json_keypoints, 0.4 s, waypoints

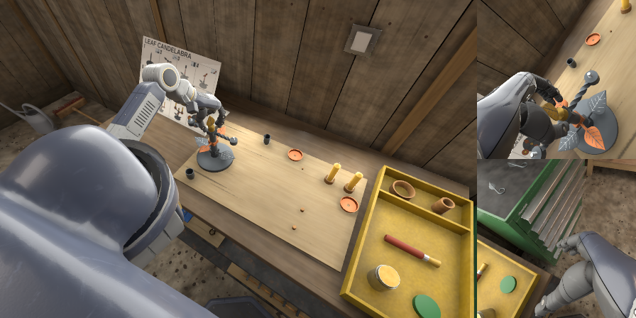R 288 -406 205, 51 47 -72, 33 -88 -34, 96, tips 15 -12 123, 21 106 124, 4 106 125, -13 107 122, -28 104 102. L 443 477 178, -1 0 -100, -97 26 1, 34, tips 15 -22 124, 23 -72 126, 6 -71 125, -10 -40 66, -21 -39 59. Base. Head 41 51. Camera 89 51 689, 47 41 -78, 66 -75 0
{"right": {"points": [227.1, -461.9, 291.4, 268.6, -354.5, 224.3, 306.9, -456.6, 184.8], "thumb": [14.9, -12.0, 123.1], "index": [21.1, 105.6, 124.2], "middle": [3.9, 106.3, 125.3], "ring": [-12.6, 106.7, 121.6], "little": [-28.2, 104.4, 102.2]}, "left": {"points": [443.9, 477.3, 298.0, 417.0, 484.4, 178.2, 469.4, 470.5, 177.9], "thumb": [15.2, -22.3, 124.1], "index": [23.5, -71.8, 125.8], "middle": [6.0, -71.4, 125.3], "ring": [-9.7, -40.0, 65.8], "little": [-21.1, -38.6, 59.1]}, "base": [0.0, 0.0, 0.000], "head": [0.716, 0.898]}

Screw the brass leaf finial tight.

{"right": {"points": [227.1, -461.9, 291.3, 268.7, -354.4, 224.3, 307.0, -456.5, 184.7]}, "left": {"points": [444.0, 477.5, 298.5, 420.8, 461.9, 178.7, 466.3, 491.9, 178.4], "thumb": [15.1, -22.1, 124.1], "index": [23.5, -71.9, 125.8], "ring": [-9.8, -39.8, 66.2], "little": [-20.9, -38.9, 58.5]}, "head": [0.715, 0.898]}
